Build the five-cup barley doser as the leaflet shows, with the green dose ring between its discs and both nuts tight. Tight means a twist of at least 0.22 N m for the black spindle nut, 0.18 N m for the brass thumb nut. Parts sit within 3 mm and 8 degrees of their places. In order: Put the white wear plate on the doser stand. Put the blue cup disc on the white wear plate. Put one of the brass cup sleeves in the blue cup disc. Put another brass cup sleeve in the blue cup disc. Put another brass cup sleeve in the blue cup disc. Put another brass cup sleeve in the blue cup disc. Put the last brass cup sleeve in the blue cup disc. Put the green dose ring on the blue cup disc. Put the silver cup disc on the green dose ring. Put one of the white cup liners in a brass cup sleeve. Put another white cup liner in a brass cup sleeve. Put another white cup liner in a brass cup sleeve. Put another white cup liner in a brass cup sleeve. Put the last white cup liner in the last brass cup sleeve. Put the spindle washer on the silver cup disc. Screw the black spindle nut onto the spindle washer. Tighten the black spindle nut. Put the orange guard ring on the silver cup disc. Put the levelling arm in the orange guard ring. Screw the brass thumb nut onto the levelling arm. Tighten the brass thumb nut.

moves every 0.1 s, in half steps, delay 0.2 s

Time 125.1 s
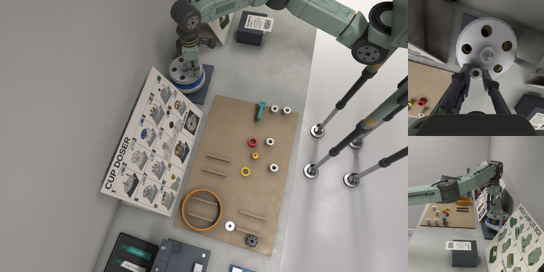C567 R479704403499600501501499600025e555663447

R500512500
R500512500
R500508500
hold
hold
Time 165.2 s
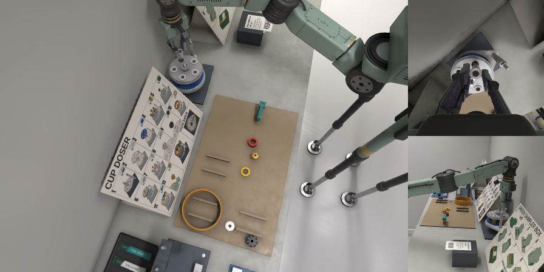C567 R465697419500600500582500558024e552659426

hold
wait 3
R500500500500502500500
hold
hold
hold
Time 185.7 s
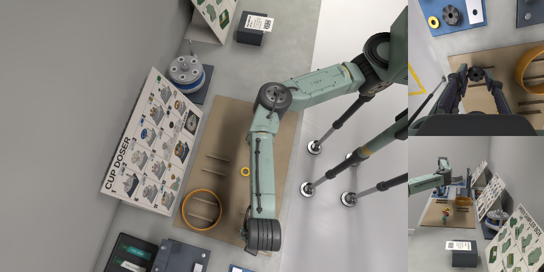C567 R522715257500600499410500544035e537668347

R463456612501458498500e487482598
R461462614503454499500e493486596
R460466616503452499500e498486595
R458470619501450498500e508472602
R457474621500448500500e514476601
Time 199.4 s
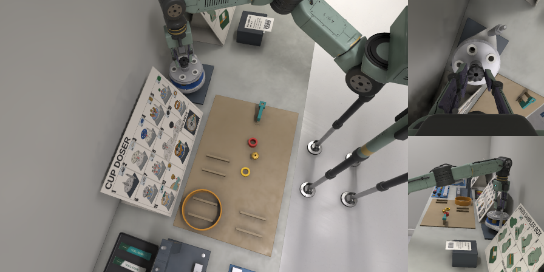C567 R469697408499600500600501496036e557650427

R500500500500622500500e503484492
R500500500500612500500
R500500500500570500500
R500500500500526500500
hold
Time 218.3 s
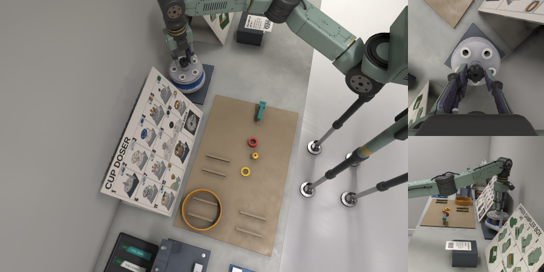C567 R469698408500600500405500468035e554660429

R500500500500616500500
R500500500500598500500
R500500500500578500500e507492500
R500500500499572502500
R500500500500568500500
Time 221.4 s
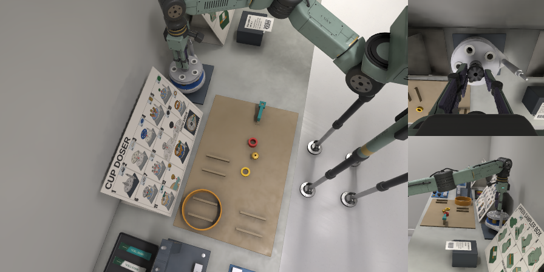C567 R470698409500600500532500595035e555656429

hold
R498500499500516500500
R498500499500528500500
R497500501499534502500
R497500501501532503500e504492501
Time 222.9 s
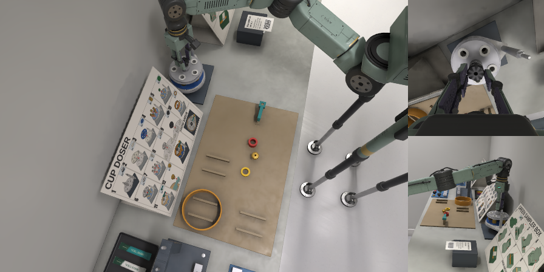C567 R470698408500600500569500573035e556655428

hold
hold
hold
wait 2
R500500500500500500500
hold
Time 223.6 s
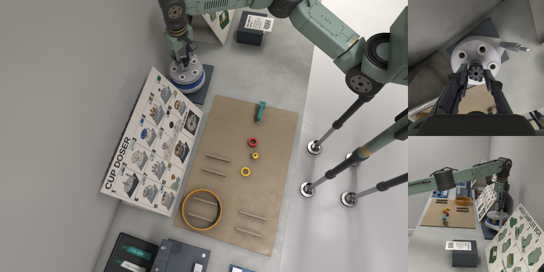C567 R470698408501600500574500567034e556655428

hold
hold
R500500500500500500510
hold
hold
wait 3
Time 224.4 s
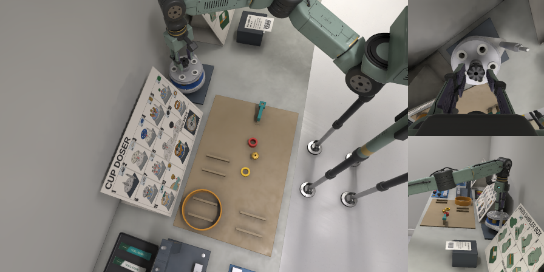C567 R470698408501600500574500567044e556655428

R499482502
R499462502501502503500
R502448487
R505446465500498500500
R509458429501492498500e493474471
R515478399501488498482e492478473
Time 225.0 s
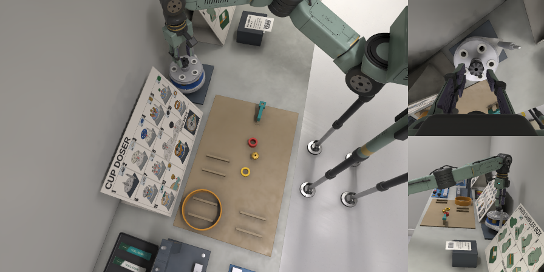C567 R470691407499600500575501566044e556652427

R517496386500486500500e488490475
R517508379500484500500e483498472
R518516381500484500500e480502469
R519520380498482499500e476504464
R519526383498482499500e474508460
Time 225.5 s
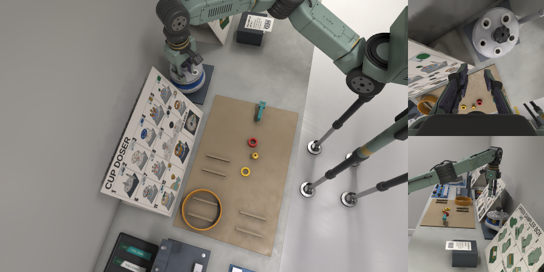C567 R474686378500600501566500575027e551648417

R518532381500482500500e473510455
R516534383500482500500e472512449
R517534386498482499500e471514447
R517536386497482501500e470518444
R517538386499482502500e472520438
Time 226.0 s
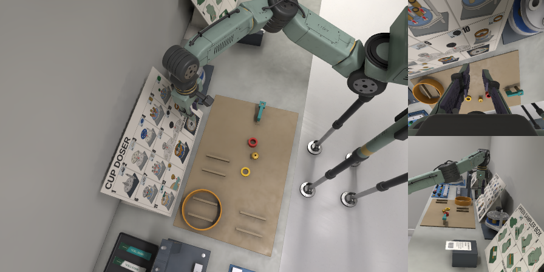C567 R479693349500600501554499584026e545650407

R518542384500484500500e474522432
R517544386500484500500e476522425
R517548386499484502500e478522422
R516552390499484502500e481528422
R514552401499488502500e486530428
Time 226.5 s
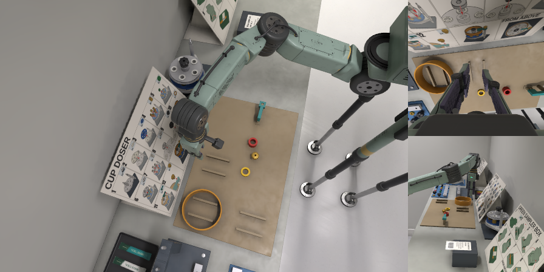C567 R483704318500600501540499592026e538655389

R512552414498490499500e491530436
R509544443
R504534469499498502500
R501518491
R501506498
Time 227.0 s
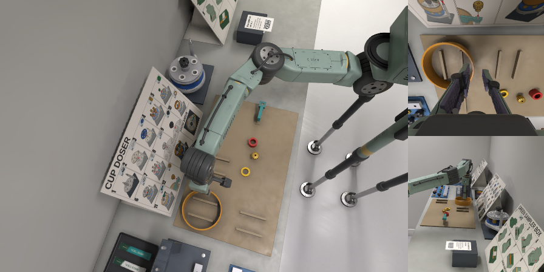C567 R487717294501600501530499595026e534662370

hold
hold
hold
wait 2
R503518499
R504536501
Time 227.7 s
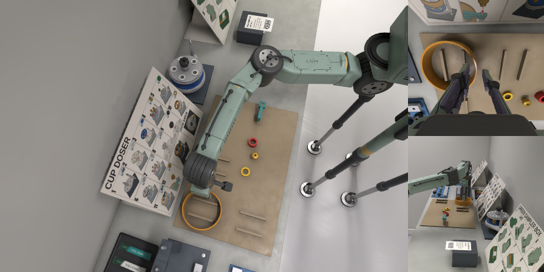C567 R487720293499600500530500595026e534663370

R502544501
R502538501
R501522498
hold
hold
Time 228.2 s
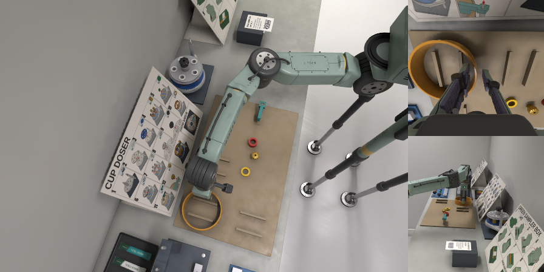C567 R488728293500600500530500595026e533668371

R500500500498500499473
hold
R500500500500500500500
R500500500
hold
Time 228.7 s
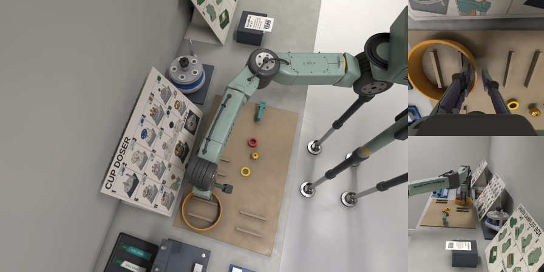C567 R488729293500600499530501595018e533668371

hold
hold
hold
R500484500
R499462502e505476496
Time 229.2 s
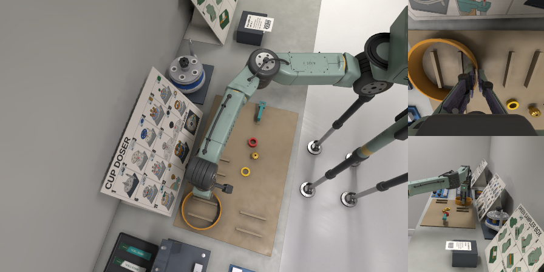C567 R488729293500600500530500595007e533668371

R499434504e508462498
R498412513e511456505
R496402534500498500500e512454518
R493402553e513454531
R489406570500496500500e514458543
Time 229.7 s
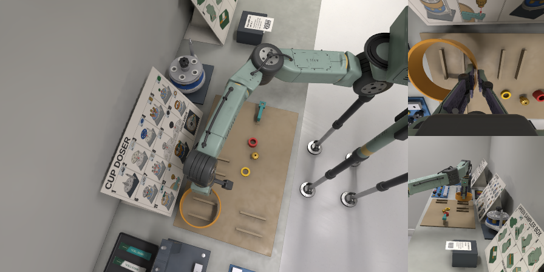C567 R488716294499600500530500595007e534661371

R488418579500494500500e515460546
R487428588501492498500
R485432594501492498500
R485440596500492500500
R484444602500492500500e522476556
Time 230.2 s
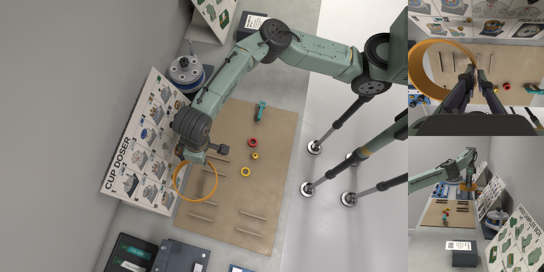C567 R485690315500600500525500597007e539649386

R484450605500490500500e523478555
R483454607501490498500e522482549
R484460605501490498500e522486546
R484462610500490500500e522488546
R483466611500490500500e521492543
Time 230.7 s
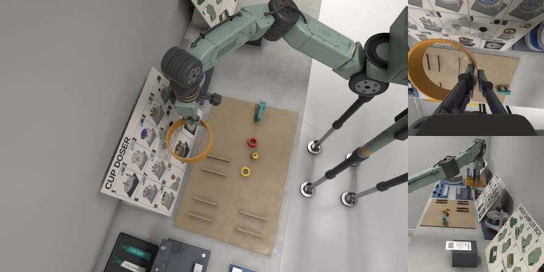C567 R480676343500600500516500599007e545644401

R483472611502490501500e520494538
R483478611502490501500e518496534
R483482614500490500500e518498531
R484486612500488500500e514500526
R483494611502488501500e510504524
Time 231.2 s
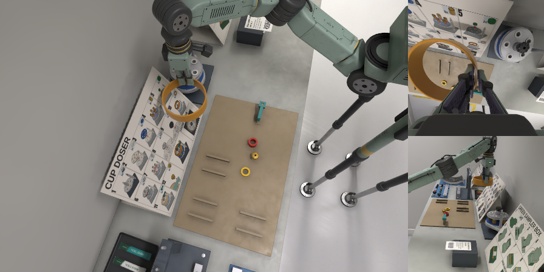C567 R475668374500600499506501600007e551643411

R483502611502490501500e507506522
R483510614502492501500e504506519
R483522614500490500500
R483536607500492500500
R484558591502494501500
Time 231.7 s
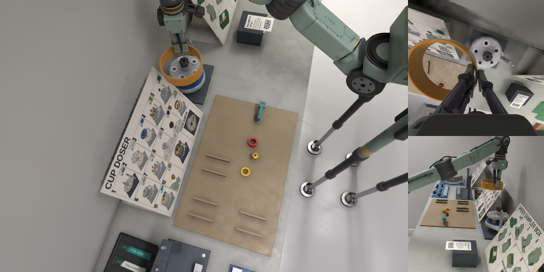C567 R471668401500600499497501600007e552644416

R487574576502496501500
R492584548e511538541
R495582521e514534541
R500574507
R501566503
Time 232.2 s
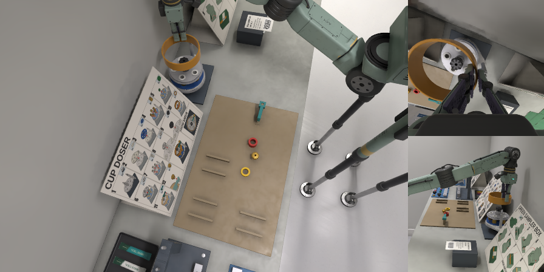C567 R468687424500600500492500600007e554655426

R500552500
R499538497
R501520498
hold
hold
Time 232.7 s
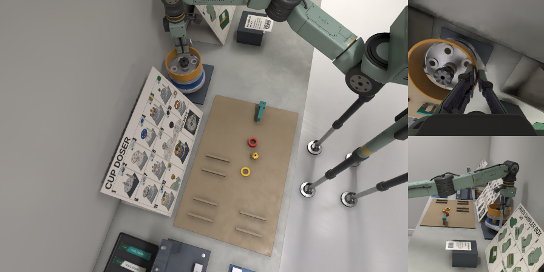C567 R468701424500600500492500600007e555661431

hold
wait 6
R501500498
R501504498501500498500
R501508498
R500510500
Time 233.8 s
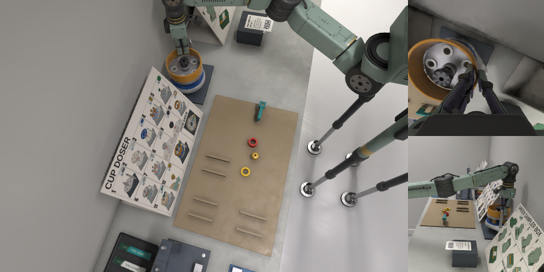C567 R468702424500600500492500600007e556661431

R502508501
R500506500
hold
R500502500
hold
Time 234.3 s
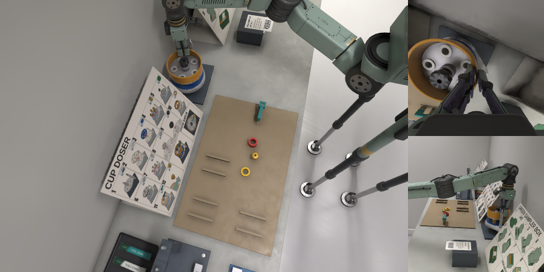C567 R468704424500600500492500600007e556662432

hold
R500500500500500500512
hold
hold
hold
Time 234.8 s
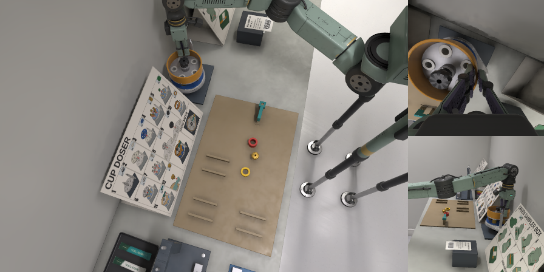C567 R468704424500600500492500600013e556663432

hold
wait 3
R501482498
R504460498e500476490
R515438488500496500500e506462492
R533428476500492500500e519460503
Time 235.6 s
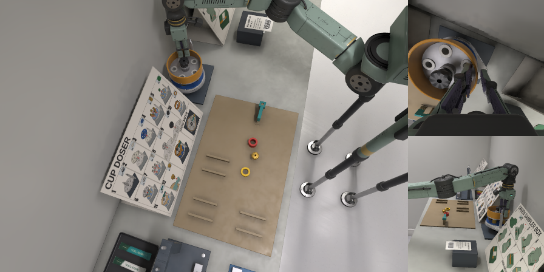C567 R468701424500600500492500600019e556660431

R559438460500480500500e540466527
R579458447500466500516e553478543
R592486439499458497500e558492549
R598508434499452497500e554506549
R599524432498450499500e552516548
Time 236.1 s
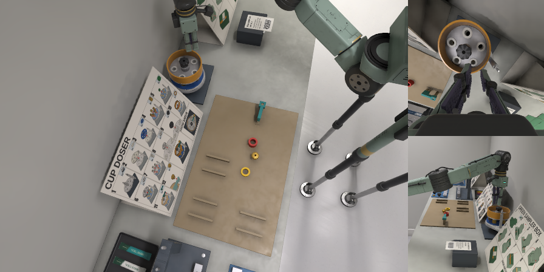C567 R480687416499600500477500597019e564653436

R596532433498452499500e545522540
R596542433498450496500e537526535
R593546435498452496500e537512527
R593552437498452499500e540500522
R593554437498454499500e530512520
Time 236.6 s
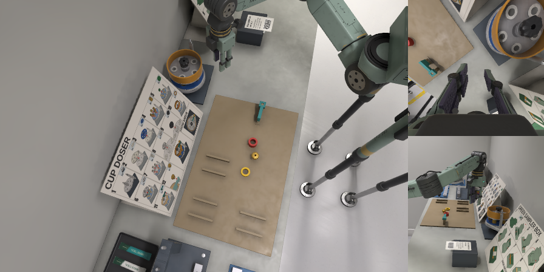C567 R506693398499600501437499578035e577657448

R590556438498456496500e515528517
R588560439498456496500e505534513
R579558445497464498500e500534510
R570554451497472498500e499528509
R550542466498482499500
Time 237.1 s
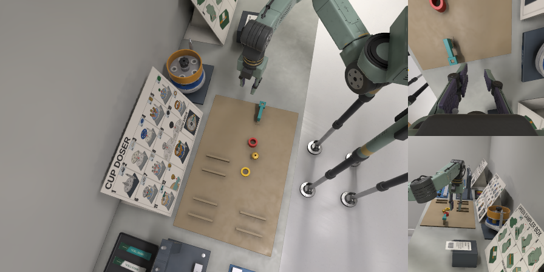C567 R533709380499600501409499542035e584662453

R529530479
R514516490
hold
hold
hold
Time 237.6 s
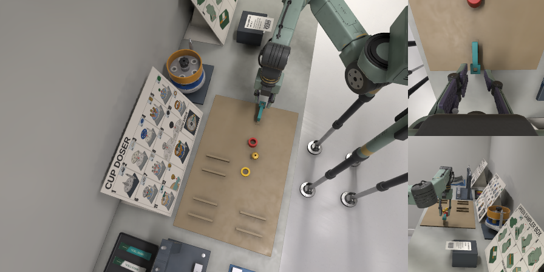C567 R542718374500600500405500532035e583665454

hold
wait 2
R500514500500498500500
R500526500500496500500
R500528500
R500524500
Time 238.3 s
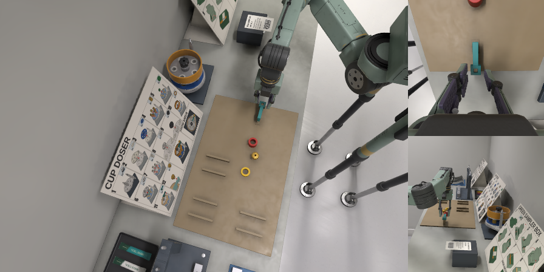C567 R542720373500600500405500530035e583667454

R500514500
hold
hold
R500500500500500500480
hold
hold
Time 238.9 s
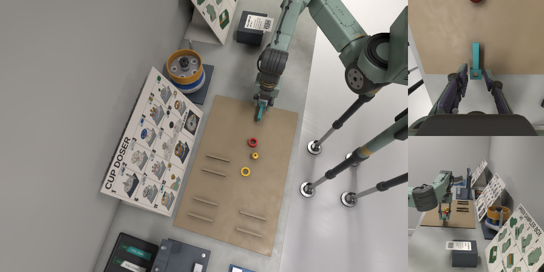C567 R542724373500600500405500530035e582668454

hold
hold
hold
hold
hold
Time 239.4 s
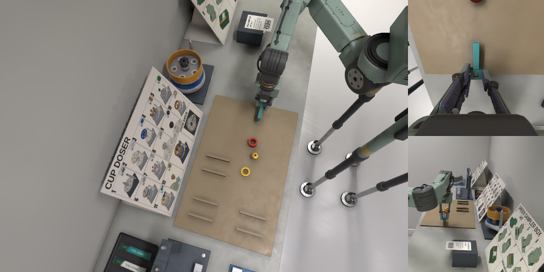C567 R542724373500600500405500530023e582668454

R498482499
R496462502
R484442513e508472498
R469432528e511470498
R448428545500498500500e510478500
R433432556e505480496
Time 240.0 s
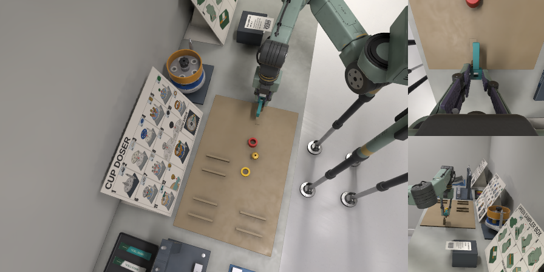C567 R540714375500600500405500530023e583665454

R425436565e504470493
R421442567502498501500e506452487
R421450570e498460484
R418452570502498501500e484478484
R417456569e474488482
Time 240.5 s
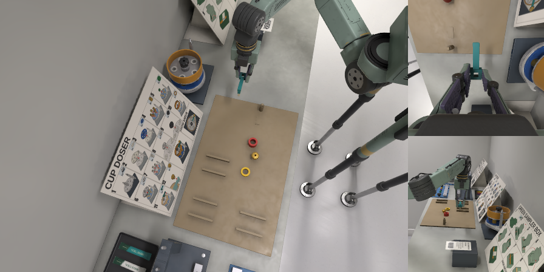C567 R521697391500600499404501529023e585657452

R416460571502498501500e467490478
R416466574e464492475
R412468576502498501500e454492469
R410474576503498502500e450492464
R412482573503498502500e447492457
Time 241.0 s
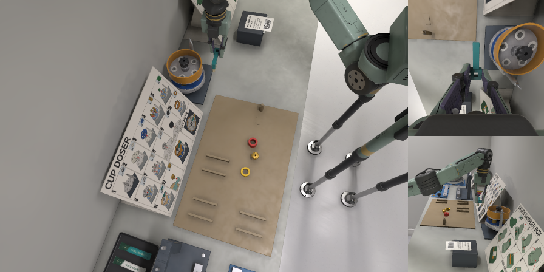C567 R496685413501600499404502527023e575653445

R420496569503498502500e450498456
R430510561
R449528543
R470544523
R488548511
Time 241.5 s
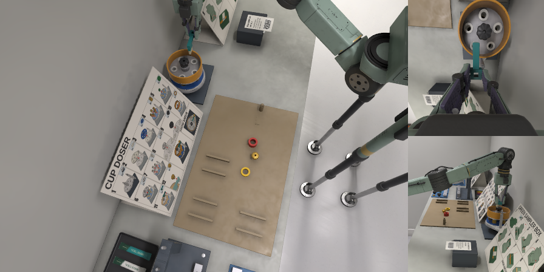C567 R477685430501600499403501525023e561654434

R496538502
R500522500
hold
hold
hold
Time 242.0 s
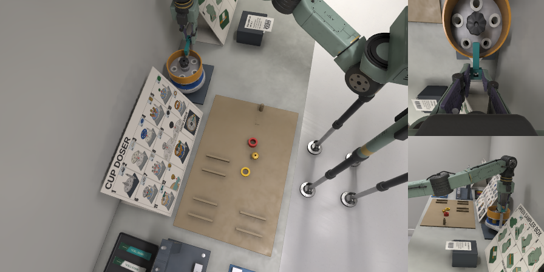C567 R475693431500600500403500525023e561658436

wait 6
R500502500
R500506500
R500510500
R500510500
R500508500
R500508500
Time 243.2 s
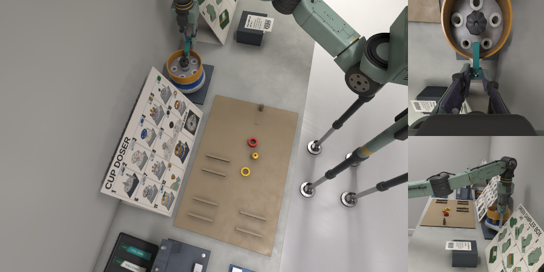C567 R475694431500600500403500525023e561659437

R500510500
R500508500
Re503494499
hold
hold
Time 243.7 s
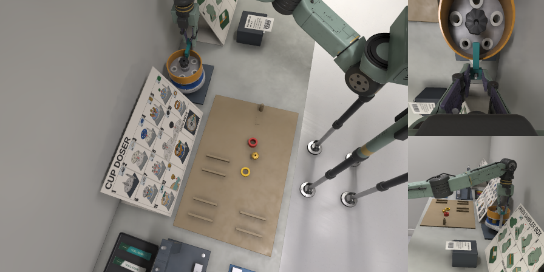C567 R475696431500600500403500525023e562660437

hold
R500500500500498500510
R500500500500498500507
R500500500500500500500
hold
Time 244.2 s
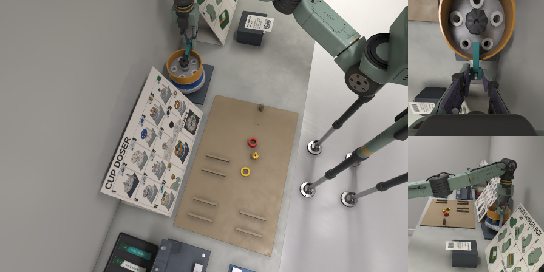C567 R475696431500600500403500525029e562659437

hold
hold
R500480500
R501460498
R508450484
R518454466
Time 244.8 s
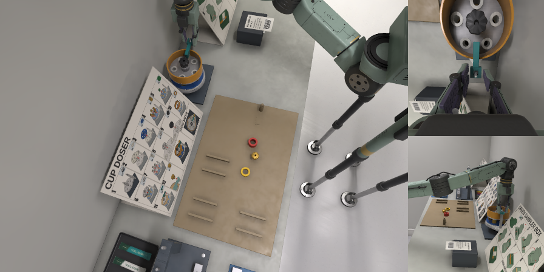C567 R475692431500600500403500525030e561657436

R535466434500498500500e522478510
R549488410500494500507e531484521
R556506393500494500500
R556518393498494499500
R558530389498494499500
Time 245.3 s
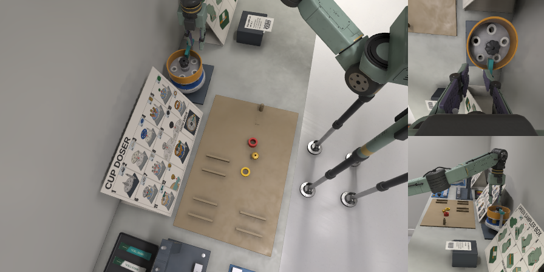C567 R485686412499600501402499522034e567653439

R558534389498494499500e503508507
R558536389497492498500e497506501
R557538394497492498500e490504493
R557542394498494499500
R556544393498494499500
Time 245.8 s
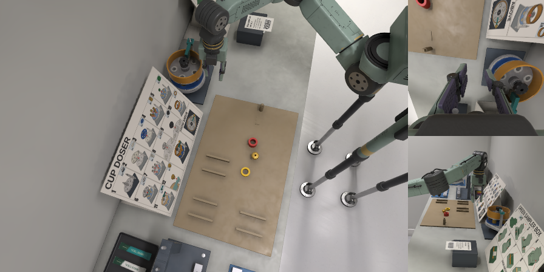C567 R499693386499600501401499516037e568655441

R553546393498492499500
R553546396498492499500e465506469
R556548393498494499500e463500463
R556548396497494498500e457506456
R553550396497494498500e453510451
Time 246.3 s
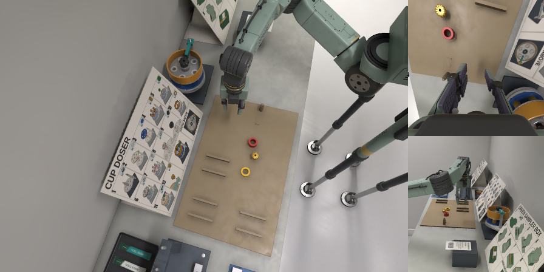C567 R514706358499600501401499510037e561657435

R552552398498494499500e452510443
R550550406500494500500e454510440
R544546417e458510440
R532536439498498499500e470510455
R519526465
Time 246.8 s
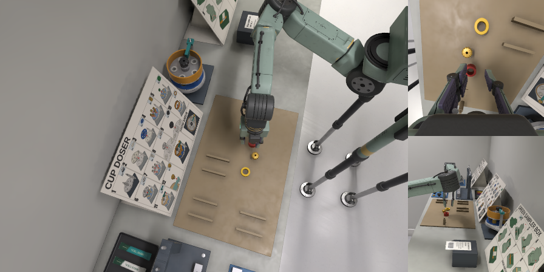C567 R529720329500600501400500505037e547658417

R508514484
hold
hold
hold
hold
hold
